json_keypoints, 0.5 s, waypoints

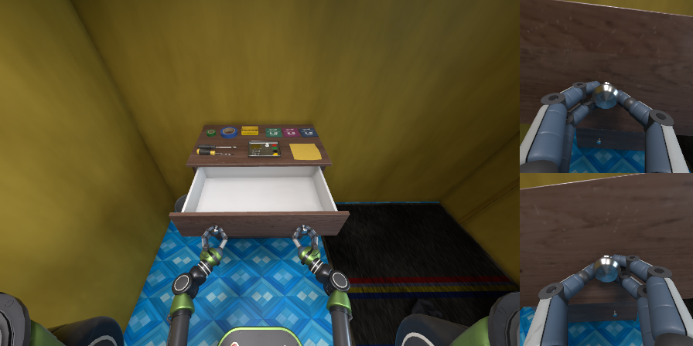R 519 -200 44, 100 3 -4, 3 -100 0, 11, tips 0 -18 144, 12 15 144, -12 6 145. L 514 199 45, 100 2 -3, 2 -100 0, 14, tips 0 18 144, 12 -16 146, -12 -9 146. Base. Head 0 43. Camera 115 0 779, 73 0 -68, 0 -100 0
{"right": {"points": [398.8, -203.2, 48.9, 518.3, -184.6, 44.5, 519.1, -215.7, 44.4], "thumb": [0.0, -17.9, 143.5], "index": [11.5, 14.8, 144.1], "middle": [-11.5, 5.8, 145.0]}, "left": {"points": [394.2, 197.3, 48.7, 514.5, 182.4, 44.9, 513.9, 216.2, 44.8], "thumb": [0.0, 18.3, 144.1], "index": [11.5, -16.4, 145.5], "middle": [-11.5, -8.8, 145.7]}, "base": [0.0, 0.0, 0.000], "head": [-0.002, 0.750]}

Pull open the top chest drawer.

{"right": {"points": [398.5, -203.7, 51.6, 517.5, -157.1, 46.9, 519.3, -245.4, 46.8], "thumb": [0.0, -45.6, 144.6], "index": [11.5, 45.1, 146.2], "middle": [-11.5, 43.7, 145.1]}, "left": {"points": [391.1, 197.4, 51.5, 511.8, 159.2, 47.6, 510.2, 240.4, 47.8], "thumb": [0.0, 42.1, 145.4], "index": [11.5, -35.9, 146.5], "middle": [-11.5, -40.7, 145.5]}, "base": [-0.1, 0.0, 0.000], "head": [-0.004, 0.750]}
